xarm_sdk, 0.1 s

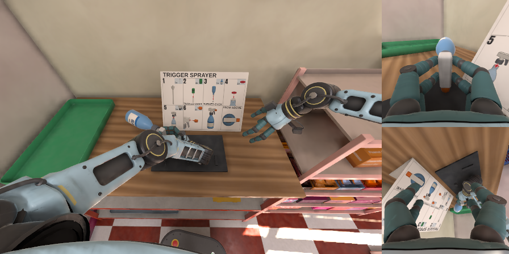R 528 -146 198, 16 48 -86, -95 32 1, 93, tips 19 -55 131, 19 55 131, -19 54 131, -19 -54 131. L 521 233 68, 33 94 2, 94 -33 0, 17, tips 19 16 130, 19 -17 130, -19 -16 131, -19 17 130. Head 12 50. Camera 124 12 628, 63 14 -76, 21 -98 0
right.set_servo_cartesian([528.0, -146.3, 198.3, 179.6, 30.5, -108.6])
right.set_gripper_position(708)
right.move_thumb(18.9, -54.7, 130.7)
right.move_index(18.6, 54.5, 131.3)
right.move_middle(-18.6, 54.4, 131.2)
right.move_ring(-18.6, -54.3, 131.2)
left.set_servo_cartesian([521.2, 232.6, 68.2, -1.1, -89.0, -108.3])
left.set_gripper_position(127)
left.move_thumb(19.1, 16.0, 129.9)
left.move_index(18.6, -16.9, 130.2)
left.move_middle(-18.6, -16.1, 130.7)
left.move_ring(-18.6, 16.7, 130.4)
head.move(11.9, 49.9)

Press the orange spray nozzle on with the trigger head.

right.set_servo_cartesian([529.6, -145.4, 197.9, 179.5, 30.4, -108.7])
right.move_thumb(18.9, -54.5, 130.8)
right.move_index(18.6, 54.5, 131.4)
right.move_middle(-18.6, 54.3, 131.2)
right.move_ring(-18.6, -54.4, 130.8)
left.set_servo_cartesian([520.5, 233.0, 55.2, -34.6, -89.6, -74.7])
left.set_gripper_position(13)
left.move_thumb(18.3, -14.0, 111.9)
left.move_index(18.6, 27.1, 97.2)
left.move_middle(-18.6, 28.0, 96.7)
left.move_ring(-18.6, -27.1, 97.4)
